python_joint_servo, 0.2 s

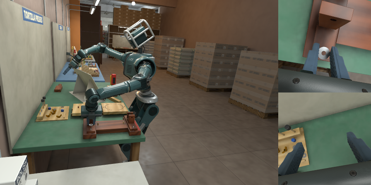R joints 111 22 -111 83 -107 62 71, 643 -94 1068, 65 -2 -76, -4 -100 0, 82. L joints 74 69 -83 54 -68 86 -109, 459 523 895, 0 -39 -92, -100 2 -1, 21. Torso joints 396. Base. Camera 505 1506 1387, -30 -91 -29, -95 29 8
right.servo_j([1.935, 0.379, -1.933, 1.457, -1.876, 1.088, 1.246])
right.gripper.move(0.082)
left.servo_j([1.291, 1.197, -1.449, 0.948, -1.184, 1.506, -1.897])
left.gripper.move(0.021)
torso.move(0.396)
base.move(0.000, 0.000, 0.000)

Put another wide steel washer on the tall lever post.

left.servo_j([1.274, 1.193, -1.449, 0.951, -1.180, 1.487, -1.897])
left.gripper.move(0.017)
